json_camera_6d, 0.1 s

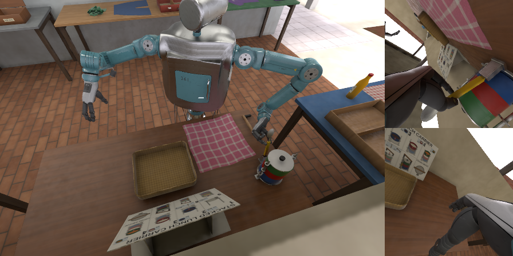R -440 -84 809, -2 62 79, -23 76 -60, 96, tips 15 -12 123, 21 106 124, 4 106 125. L 377 72 868, 30 74 -60, 95 -23 19, 5, tips 15 -31 125, 17 -58 126, 7 -45 64. Base. Camera 1664, 1 -62 -79
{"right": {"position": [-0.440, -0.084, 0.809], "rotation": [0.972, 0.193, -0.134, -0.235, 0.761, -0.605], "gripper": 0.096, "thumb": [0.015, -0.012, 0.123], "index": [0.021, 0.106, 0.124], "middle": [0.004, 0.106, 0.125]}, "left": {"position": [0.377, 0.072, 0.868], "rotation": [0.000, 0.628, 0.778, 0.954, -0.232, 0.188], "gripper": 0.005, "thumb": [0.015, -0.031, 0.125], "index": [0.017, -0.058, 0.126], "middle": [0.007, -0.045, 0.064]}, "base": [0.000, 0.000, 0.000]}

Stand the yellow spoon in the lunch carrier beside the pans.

{"right": {"position": [-0.440, -0.084, 0.809], "rotation": [0.972, 0.194, -0.134, -0.235, 0.761, -0.605], "gripper": 0.096, "thumb": [0.015, -0.012, 0.123], "index": [0.021, 0.106, 0.124], "middle": [0.004, 0.106, 0.125]}, "left": {"position": [0.376, 0.074, 0.869], "rotation": [0.000, 0.628, 0.778, 0.954, -0.232, 0.188], "gripper": 0.000, "thumb": [0.017, -0.040, 0.123], "index": [0.018, -0.049, 0.123], "middle": [0.007, -0.045, 0.064]}, "base": [0.000, 0.000, 0.000]}
